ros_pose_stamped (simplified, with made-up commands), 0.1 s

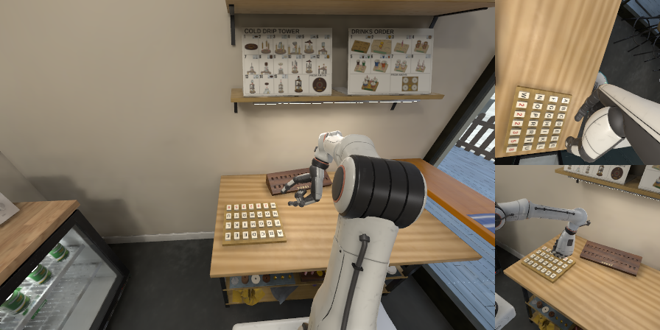R 568 -75 252, 11 80 -59, -48 -48 -74, 24, tips 22 35 176, 22 98 178, 9 62 106, -14 57 94, -30 55 85. Base. Camera 30 149 805, 82 -6 -56, -7 -100 0
pose: {position: {x: 0.5676, y: -0.0749, z: 0.2519}, orientation: {x: -0.858, y: 0.244, z: 0.064, w: 0.448}}
gripper: {position: 0.0236}
thumb: {thumb_x: 0.0217, thumb_y: 0.0347, thumb_z: 0.1765}
index: {index_x: 0.0220, index_y: 0.0978, index_z: 0.1778}
middle: {middle_x: 0.0088, middle_y: 0.0615, middle_z: 0.1055}
ring: {ring_x: -0.0142, ring_y: 0.0572, ring_z: 0.0940}
little: {little_x: -0.0297, little_y: 0.0553, little_z: 0.0846}
base: {forward: 0.0000, left: 0.0000, turn_left: 0.000}

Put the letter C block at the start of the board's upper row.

pose: {position: {x: 0.5729, y: -0.0454, z: 0.2144}, orientation: {x: -0.841, y: 0.377, z: 0.086, w: 0.379}}
thumb: {thumb_x: 0.0219, thumb_y: 0.0350, thumb_z: 0.1765}
index: {index_x: 0.0218, index_y: 0.0984, index_z: 0.1777}
middle: {middle_x: 0.0087, middle_y: 0.0609, middle_z: 0.1050}
ring: {ring_x: -0.0143, ring_y: 0.0573, ring_z: 0.0946}
little: {little_x: -0.0292, little_y: 0.0553, little_z: 0.0843}
base: {forward: 0.0001, left: 0.0000, turn_left: 0.000}
